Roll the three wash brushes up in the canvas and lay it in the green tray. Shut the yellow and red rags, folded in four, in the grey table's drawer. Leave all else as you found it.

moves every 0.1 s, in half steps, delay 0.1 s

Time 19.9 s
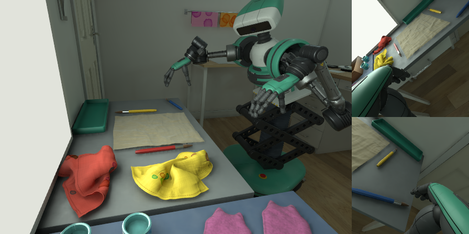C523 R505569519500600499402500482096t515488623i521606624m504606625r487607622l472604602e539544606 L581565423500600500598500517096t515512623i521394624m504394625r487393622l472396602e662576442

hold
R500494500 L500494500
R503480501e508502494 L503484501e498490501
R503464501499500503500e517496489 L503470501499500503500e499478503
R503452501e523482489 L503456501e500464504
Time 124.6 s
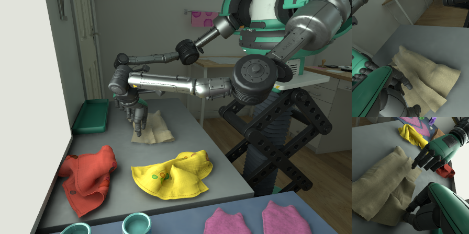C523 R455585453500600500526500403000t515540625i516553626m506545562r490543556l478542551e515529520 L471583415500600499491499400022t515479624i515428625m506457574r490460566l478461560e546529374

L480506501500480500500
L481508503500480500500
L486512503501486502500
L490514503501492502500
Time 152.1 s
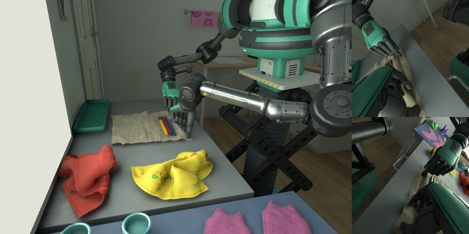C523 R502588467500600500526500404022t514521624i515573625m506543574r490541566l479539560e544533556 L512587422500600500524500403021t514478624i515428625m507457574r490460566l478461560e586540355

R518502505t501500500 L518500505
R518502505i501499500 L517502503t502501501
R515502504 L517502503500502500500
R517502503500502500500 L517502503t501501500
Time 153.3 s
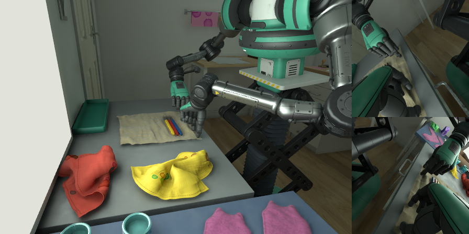C523 R510588469500600499525500403021t515521624i515572625m506543574r490541566l479539560e548530560 L520587424500600499523499403022t515479624i515428625m507457574r490460566l478461560e591539353

Ri500500499
Rt500503500i499497500 Lt500496500i500503500
R501502497t500505500i499495500 L499500503i500505500
R502500495i500496500 L500500504
R502502495t500505500i500495500 L498502505t500496500i500505500
R500502496t500505500i500495500 L498502505t500495500i500505500
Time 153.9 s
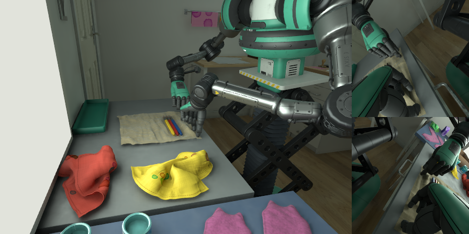C523 R510588468500600500525500403015t515526624i515568625m506543574r490541566l479539560e548530560 L520587425500600499523499403016t515476625i515432625m507457574r490460566l478461560e591539353

R502500495 L498500505i500505500
R502502495t500505500i500495500 L496500506t500495500i500505500
R501502493t501504500i501494500 L496502506t500495500i500506500
R501502493t501505500i501495500 L498500505t500495500i501506500
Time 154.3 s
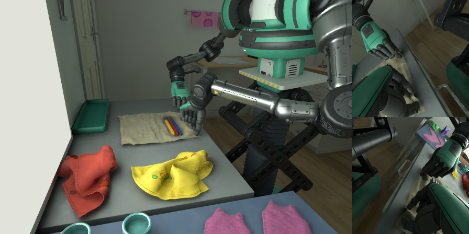C523 R510588467500600500525500403005t515532625i515562626m506543574r490541566l479539560e547531559 L520587426500600499523499403007t515470625i515439626m507457574r490460566l478461560e590540354

R502502495t500505500i500494500 L499500507t500495500i501506500
R502502495t500505500i501494500 L499502507t500495500i501506500
R502500495t500505500i501494500 L498502505t500495500i500506500
R502502495t500505500i501494500 L498500505t500495500i500506500
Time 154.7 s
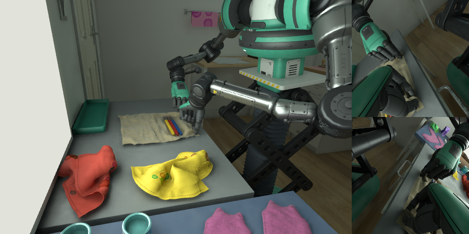C523 R511587465500600500525500403000t515537625i516556626m506543574r490541566l479539560e547532558 L519587428500600500523499403000t515465625i516445626m507457574r490460566l478461560e589540355

R500502496t500505500i501494499 L499502507t500494500i501507499
R500502496t500505500i501494499 L499502507t500494500i501507498
R501502497t500507499i501493498 Lt500494500
Rt500506498i500494498 Lt501494498
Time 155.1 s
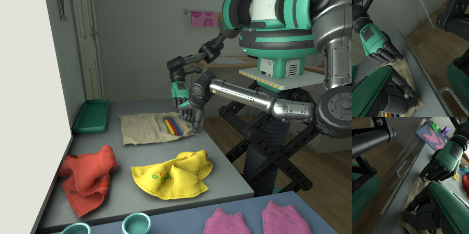C523 R511587465500600500525500403000t515539626i517554626m506543574r490541566l479539560e547532557 L519587429500600500523500403000t515462626i517448626m507457574r490460566l478461560e589541356

R500500500t501512496i502488496m500500498r500500498l500500498 L500502500t501488496i502511496m500500498r500500498l501500498
Rt502518493i503483493m500500497r500500497l501500497 Lt502483493i503516493m500500497r500500497
Ri503482493m500500497 L500500500t502481493i503517493m500500497l501500497
Rm500500497r500500497l501501497 Lm500500497r500500497
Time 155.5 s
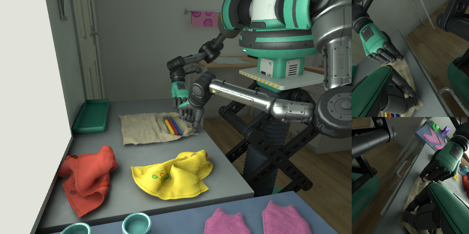C523 R511587465500600500525500403000t515539625i517553626m506543571r490540564l479539557e547532557 L519587429500600500523499403000t515462625i517449626m507457571r490460563l479461558e589541356

Rm500500497r500500497 Lm500500497r500500497l500500497
Rm500500497l500500498 Lm500500497
Rm500500497r500500497l500500498 Lm500500497r500500497l500500498
Rm500500497l500500498 Lm500500497r500500497l500499498
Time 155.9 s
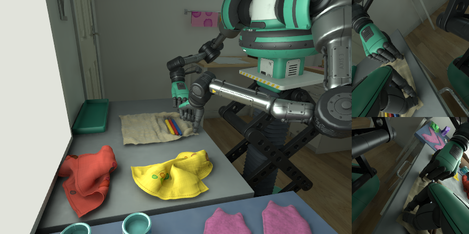C523 R511587465500600500525500403000t516539625i519553626m506543568r490540561l479540555e547532557 L519587429500600500523500403000t515462625i518449626m507457567r491460560l479461555e589541356

Rm500500497r500501497l500501498 Lm500500497l500499498
Rm500500497r500501497l500501498 Lm500500497r500499498l500499498
Rl500501498 Lm500499498l500499498
Rm500501498r500501498 Lm500499498r499499499
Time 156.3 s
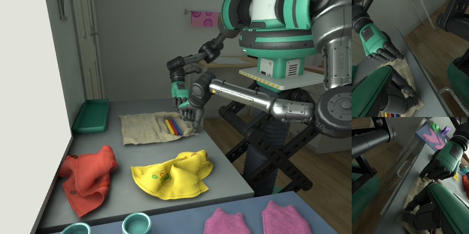C523 R511587465500600500525500403000t516539625i519553626m506543564r490541557l478541552e547532557 L519587429500600500523500403000t515462625i518449626m507456564r491459557l478459552e589541356

Rl500501499 Lm500499499r499499499l500499499
R499496498501502497500m500501499r499501499 L499496498502500499500m500499499
R496492497m500501499r499501499 L499492498503502496500r500499499
R495486498502502495500 L496488497502502495500r500499499
R493482499503502492500 L493484499503502492500
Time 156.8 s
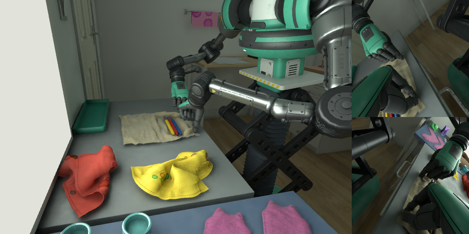C523 R511586464502600500523500403000t516539625i519553626m506545563r490542556l478542551e546533557 L519586428502600501522500403000t515462625i518449626m507455563r490458556l478458551e588541355

R490482498502502490500 L489482496503500492500r500499499
R488484497502502490500 L489484496502500490500
R485484496504502489500 L488486497503500488500
R485486496503500488500 L485486496503500488500
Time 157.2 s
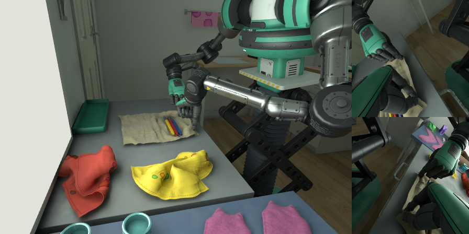C523 R508582464509600502522500402000t516539625i519553626m506545562r490543556l478542551e543533554 L517582428510600503522500403000t515462625i518449626m507455563r490457556l478458551e584541356

R485486496503500488500 L483486497503500488500
R484486499503500488500 L483486497503500488500
R483488497503500488500 L483486497503500488500
R482490495503500488500 L482490495503500488500
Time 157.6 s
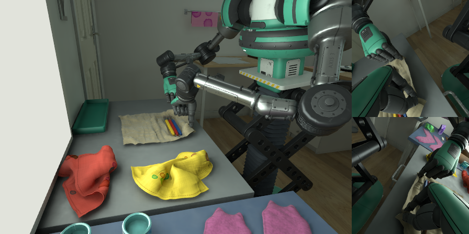C523 R505580463519598504522500403000t516539625i519553626m506545562r490543556l478542551e539534550 L514580427519598505522500403000t515462625i518449626m507455563r490457556l478458551e578540358

R480492496505500487500 L481492498503500488500
R480492496505500487500 L480494496503500488500
R479494497503500488500 L480496496503500488500
R480496496503500488500 L479496494503500488500
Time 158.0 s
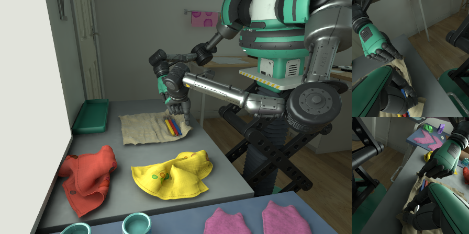C523 R502578463527596506522500403000t516539625i519553626m506545562r490543556l478542551e534535545 L510578427527596507522500403000t515462625i518449626m507455563r490457556l478458551e572540361

R480496496503500488500 L479496497503500488500
R480496496503500488500 L479496497503500488500
R479498497503500488500 L479498497503500488500
R479500497503500488500 L480498496503500488500
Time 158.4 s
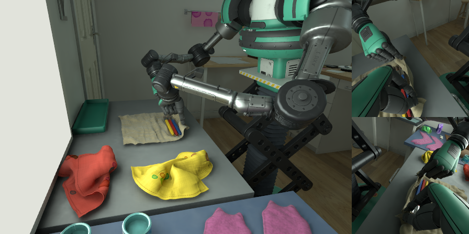C523 R497578462537592508523500403000t516539625i519553626m506545562r490543556l478542551e530535540 L506578426537593509523500403000t515462625i518449626m507455563r490457556l478458551e566539364

R478500495504500489500 L480500496503500488500
R479502497504500489500 L480504496503500488500
R480504496502500490500 L480504496502500490500
R480506496502502490500 L480506496502500490500
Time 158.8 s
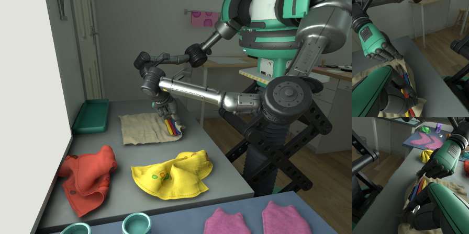C523 R494578462544589510523500403000t516539625i519553626m506545562r490543556l478542551e525535535 L502578425544589511523500403000t515462625i518449626m507455563r490457556l478458551e561538367

R480504496503500492500 L480504496502500490500
R480506496503500492500 L480506496502500490500
R480504496502500490500 L480506496503500492500
R485504496503500492500 L485504496501500493500
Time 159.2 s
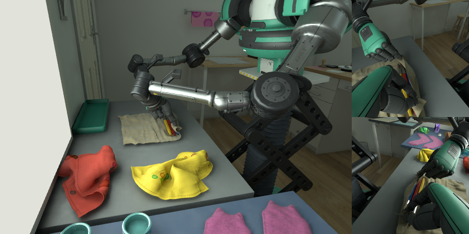C523 R490579461550586511522500403000t516539625i519553626m506545562r490543556l478542551e522534529 L498579425550586512523500403000t515462625i518449626m507455563r490457556l478458551e555536371

R490502498502500495500 L488502499500500496500
R496502500
hold
hold
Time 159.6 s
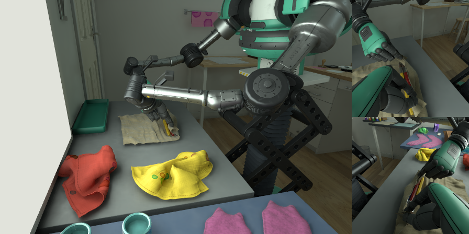C523 R488580460553584512522500403000t516539625i519553626m506545562r490543556l478542551e520533527 L497580424553584512522500403000t515462625i518449626m507455563r490457556l478458551e553535373

hold
R497500499 L497500499501500497500
R495502498501500497500 L495502498
R490504498502500495500 L490504498502500495500
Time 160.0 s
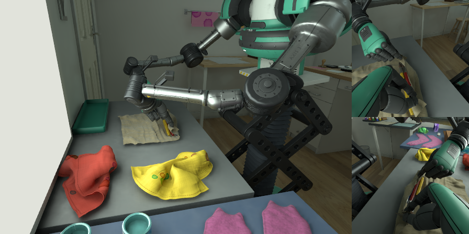C523 R488580460553584512522500403000t516539625i519553626m506545562r490543556l478542551e520533526 L496580424554583513523500403000t515462625i518449626m507455563r490457556l478458551e553535373

R488506499501500493500 L489506496501500493500
R486506498500500491500 L486506498503500492500
R486506498502500490500 L485506496503500492500
R485506496503500492500 L485508496502500490500
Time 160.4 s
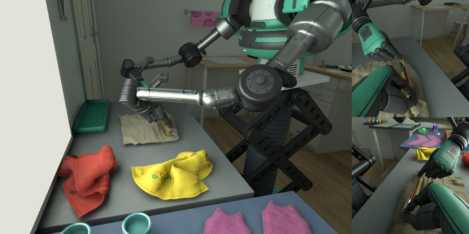C523 R485581460558580513522500403000t516539625i519553626m506545562r490543556l478542551e517532521 L494581424558580514523501403000t515462625i518449626m507455563r490457556l478458551e548533377

R484506499503500492500 L485506496501500493500
R486508498501500493500 L486508498501500493500
R486508498502500495500 L488508497
R486508498503500496500 L488508497500502496500
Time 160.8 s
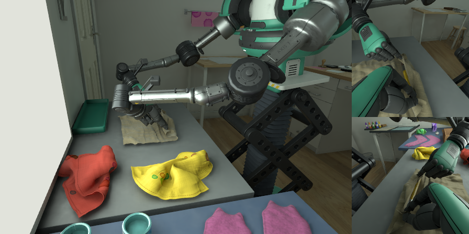C523 R482583460563577514522500403000t516539625i519553626m506545562r490543556l478542551e514529515 L491583423563577515523500403000t515462625i518449626m507455563r490457556l478458551e543529381

R488508497501500497500 L488510497
R488510499501500497500 L488510497501500497500
R488510499501500497500 L490510498501500497500
R488510499 L490510498
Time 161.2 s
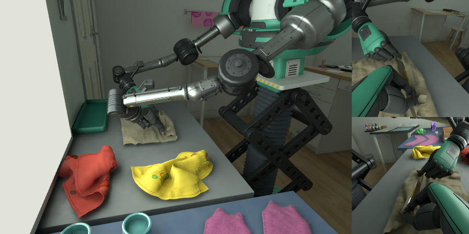C523 R480585459565575515522500403000t516539625i519553626m506545562r490543556l478542551e511526509 L488584423565575515522501403000t515462625i518449626m507455563r490457556l478458551e538525387

R490510498 L490510498
R493508499 L493508499
L497504499
R500502500 L499502498
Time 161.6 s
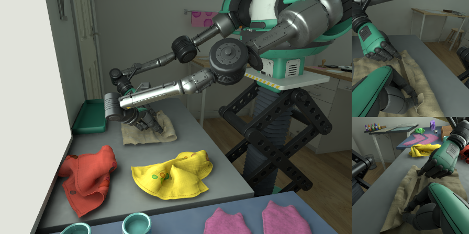C523 R478586459565574515522500403000t516539625i519553626m506545562r490543556l478542551e510524505 L487586422565575515522501402000t515462625i518449626m507455563r490457556l478458551e534520392

hold
hold
hold
Rt500516494i500485494m500500501r500500501 Lt501484494i501514494m500500501r500500501
R499498503t500504497i499497498m500499505r500500503l500500502 L501498497t500495497i499502498m500501505r500501504l501501503
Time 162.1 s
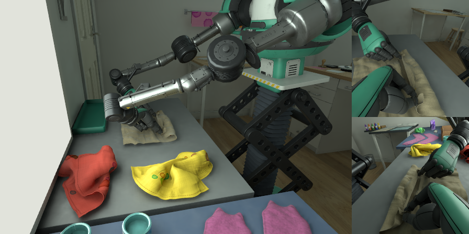C523 R478587459565575515522500403000t516539625i519553626m506545562r490543556l478542551e510524505 L487587422565575515522500402000t515462625i518449626m507455563r490457556l478458551e533520392

R499498503499500503500t499492499i497510499m500498510r500498508l501498504 Lt500507499i498489500m500499507r500502508l501502507
R499498503t500488499i498514499m500500508r500499506l501497507 L501498497499500503500t501511499i499484500m500501509r500501506l500502505
R499498503499500503500t500486500i498516499m500500506 L501498497t500513500i498483500m500501508r500501503
R499496503t500492500i499509500r500500502l500499504 L501498497499500503500t500508500i499491500m500502505r500500502l500500502
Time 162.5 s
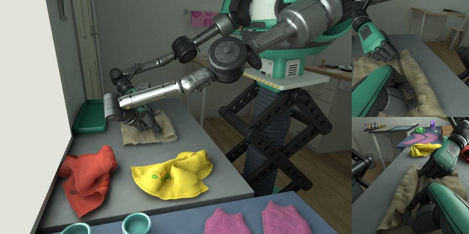C523 R478586460564576515522500403011t515529624i515565625m506544572r490541563l479539557e510525506 L487586421564576514522500402011t515471624i515435625m507456572r490459563l478461557e535522390

R499498503499500503500i500503500r500500502 Lt500503500m499500502r500500502
R501498502m500500501 L502498499501500502500r500500502
Rr500500502 Lr500500502l500500501
Rr500499501
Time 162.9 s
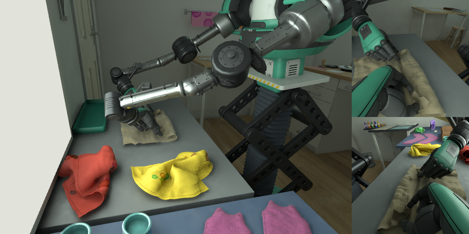C523 R478586460563576514522500403015t515526624i515568625m506544574r490541565l478539559e511526508 L487586421563576515522501402015t515474624i515432625m506456574r490459565l478460559e536523388

Rt500501500 Lt500499500i500501500r500501501
Lt501495499i501505499m500500499r500500499
Lt501490498i502509498m500500497r500500497l501500498
Lt501489497i502511497
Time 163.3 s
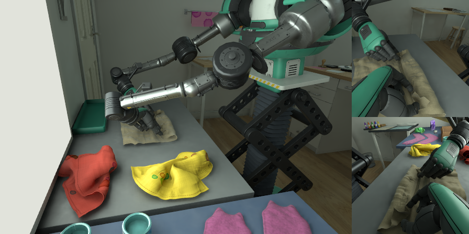C523 R478586460563576514522500403015t515526624i515568625m506544574r490540566l478539559e511526508 L487586421563576515522501402009t516470623i516436624m506456573r490459565l478461559e536523388

R498498501499500503500 L499498498499500503500t500494499i500506499m500500497r500500497l501499497
R496496502498500505500 L496498497498498505500t499499500i499501500m500500497r500500497
R493494504498500510500 L495496494496498511500t499503501i499497501m500500497l500500498
R489490505497500517500 L492492493497500517500t499503501i499497501m500500497r500500497l500500498e522514463
